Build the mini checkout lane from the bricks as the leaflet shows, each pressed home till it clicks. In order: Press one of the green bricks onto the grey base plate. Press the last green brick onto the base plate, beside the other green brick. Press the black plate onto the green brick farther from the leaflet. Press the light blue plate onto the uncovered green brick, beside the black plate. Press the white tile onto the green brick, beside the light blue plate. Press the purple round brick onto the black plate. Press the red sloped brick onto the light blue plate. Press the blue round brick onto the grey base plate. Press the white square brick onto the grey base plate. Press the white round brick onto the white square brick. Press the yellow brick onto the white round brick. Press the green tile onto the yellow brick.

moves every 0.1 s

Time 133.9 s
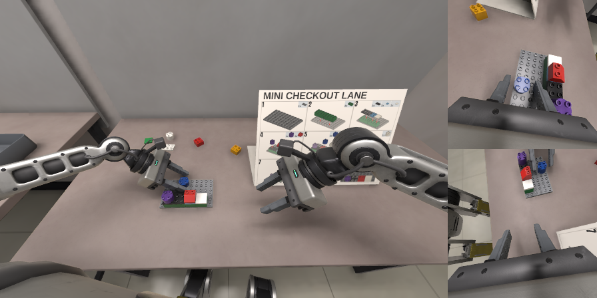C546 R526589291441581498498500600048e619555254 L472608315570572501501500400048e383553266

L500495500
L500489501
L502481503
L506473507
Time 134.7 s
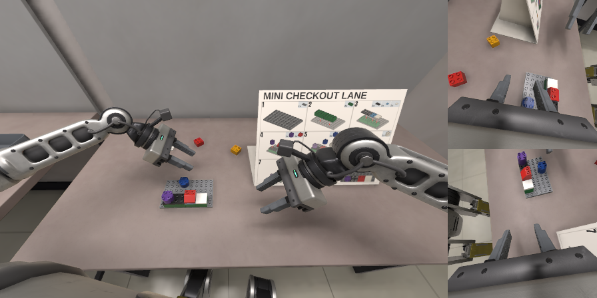C546 R526589291441581498498500600048e619555254 L480590326571570502502500400048e389557275

L533478538500498497500
L533480539500498497500
L533482539500498496500
L533483539501498496500
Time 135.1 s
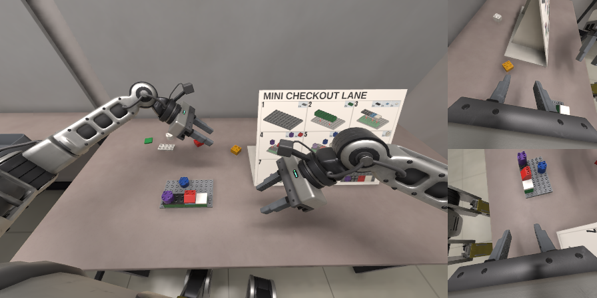C546 R526589291441581499498500600048e619555254 L495581343575566503505499400048e405562291

L534485539501499497500
L534487540501499497500
L535490541501498496500
L534493541501498496500
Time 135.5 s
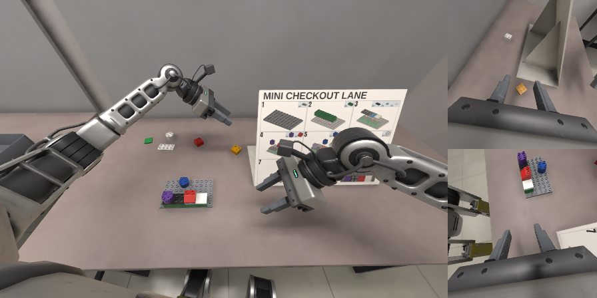C546 R526589291441581499498500600048e619555254 L511575360578562505506500400048e424560304

L531495538501498497500
L526498532501498498500
L518500523500498498500
L510501514
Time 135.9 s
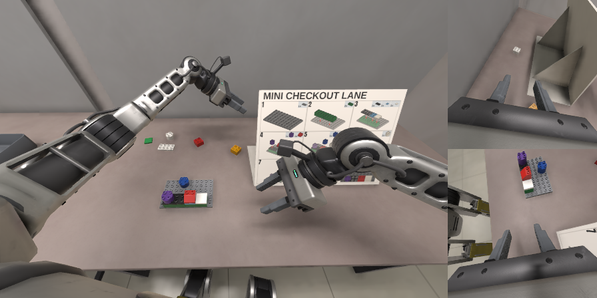C546 R526589291441581498498500600048e619555254 L523573374580559506508499400048e443554310

L504501507501499499500
hold
hold
hold
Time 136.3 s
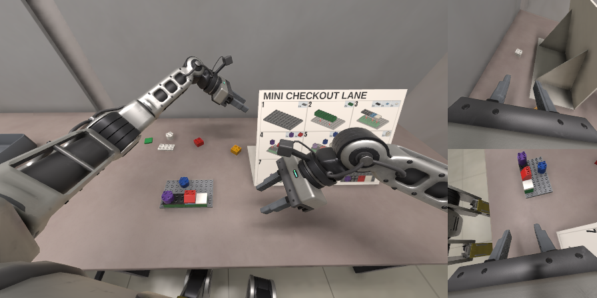C546 R526589291441581498498500600048e619555254 L524573375581559507509500400048e443554310

hold
L499500500
L498500500
R501500500 L498500501 B500500498
L498500501 B499500496
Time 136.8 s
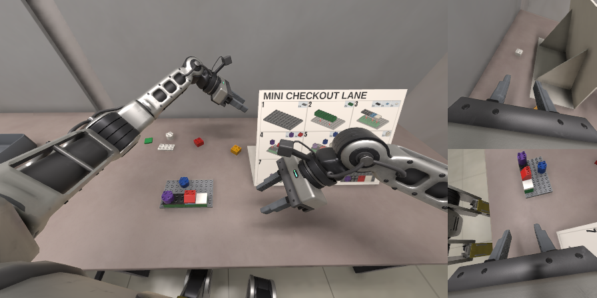C546 R526589291441581498498500600048e619555254 L523573376581559507509500400048e443554310

R502500499500501500500 L498500501500499500500 B499500494
R502500499 L496500501 B500500493
R502500499 L494501501500499500500 B500500491
L492501502500499500500 B499500490
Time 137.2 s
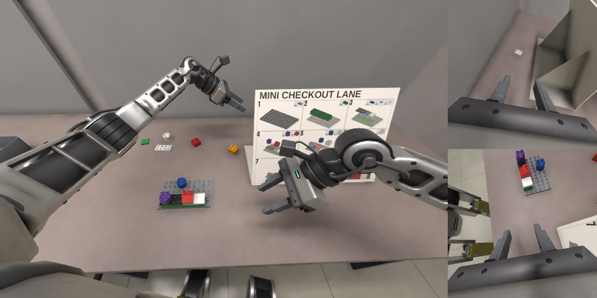C546 R527589290441581499499500600048e620555252 L521573376581559508510500401048e441554310

R501500499500501500500 L491499502500498500500 B499500489
L489499502500498500500 B499500487
R502500500 L488501502500498500500 B499500485
L486500502500497500500 B498500484
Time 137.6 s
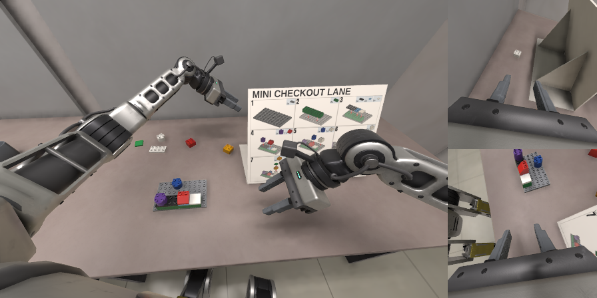C546 R528589290441581500500500600048e620555252 L516573377580559511513500401048e438555309

R502500499500501500500 L484499503500497500500 B498500484
L482500503500497500500 B499500483
R501500500 L482500503500497500500 B499500481
R501500500 L481501503500496500500 B498500480
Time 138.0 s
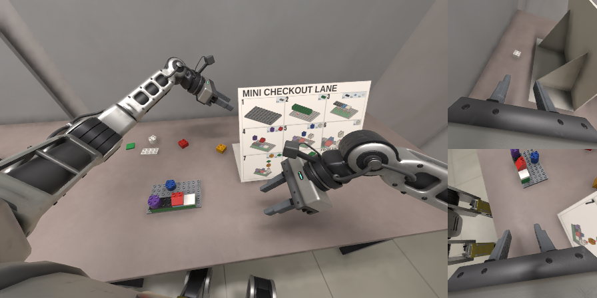C546 R528589290441581500501501600048e621554250 L508573379580559515519500402048e431556308

R502500499 L480500502500496500500 B498500479
R501500499500501500500 L478500502500496500500 B498500479
R501500500 L477500502500496500500 B498500478
L476500501500496500500 B498500477
